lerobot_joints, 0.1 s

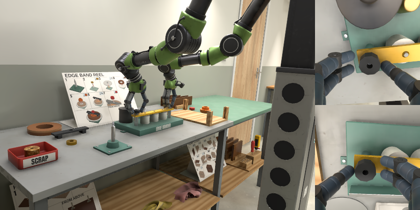R joints -19 20 59 -38 -88 -76, 557 -127 110, -2 2 -100, -16 99 2, 39, tips 0 -29 145, 12 27 146, -12 27 147. L joints -3 20 59 38 -88 76, 556 134 110, -1 3 -100, -22 -98 -2, 39, tips 0 29 145, 12 -27 147, -12 -27 146. Torso joints 837. Base. Camera -315 981 380, 64 -74 -19, -75 -66 5
{"right_j1.pos": -18.8, "right_j2.pos": 20.2, "right_j3.pos": 58.6, "right_j4.pos": -37.9, "right_j5.pos": -87.7, "right_j6.pos": -76.1, "right_grip.pos": 31, "right_thumb_x.pos": 0.0, "right_thumb_y.pos": -28.7, "right_thumb_z.pos": 145.4, "right_index_x.pos": 11.5, "right_index_y.pos": 27.3, "right_index_z.pos": 146.4, "right_middle_x.pos": -11.5, "right_middle_y.pos": 26.8, "right_middle_z.pos": 146.6, "left_j1.pos": -2.9, "left_j2.pos": 19.8, "left_j3.pos": 59.3, "left_j4.pos": 37.8, "left_j5.pos": -88.0, "left_j6.pos": 76.1, "left_grip.pos": 31, "left_thumb_x.pos": 0.0, "left_thumb_y.pos": 28.7, "left_thumb_z.pos": 145.2, "left_index_x.pos": 11.5, "left_index_y.pos": -27.0, "left_index_z.pos": 146.6, "left_middle_x.pos": -11.5, "left_middle_y.pos": -27.3, "left_middle_z.pos": 146.3, "t1.pos": 836.7, "forward.pos": 0.0, "left.pos": 0.0, "turn_left.pos": 0.0}

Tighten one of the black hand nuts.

{"right_j1.pos": -17.9, "right_j2.pos": 11.0, "right_j3.pos": 71.3, "right_j4.pos": -37.0, "right_j5.pos": -63.5, "right_j6.pos": -111.3, "right_grip.pos": 31, "right_thumb_x.pos": 0.0, "right_thumb_y.pos": -29.1, "right_thumb_z.pos": 145.0, "right_index_x.pos": 11.5, "right_index_y.pos": 27.1, "right_index_z.pos": 146.4, "right_middle_x.pos": -11.5, "right_middle_y.pos": 27.1, "right_middle_z.pos": 146.6, "left_j1.pos": -3.8, "left_j2.pos": 10.9, "left_j3.pos": 71.6, "left_j4.pos": 36.8, "left_j5.pos": -63.7, "left_j6.pos": 111.0, "left_grip.pos": 31, "left_thumb_x.pos": 0.0, "left_thumb_y.pos": 28.4, "left_thumb_z.pos": 145.1, "left_index_x.pos": 11.5, "left_index_y.pos": -27.3, "left_index_z.pos": 146.7, "left_middle_x.pos": -11.5, "left_middle_y.pos": -27.1, "left_middle_z.pos": 146.3, "t1.pos": 836.8, "forward.pos": -0.1, "left.pos": -0.2, "turn_left.pos": 0.0}
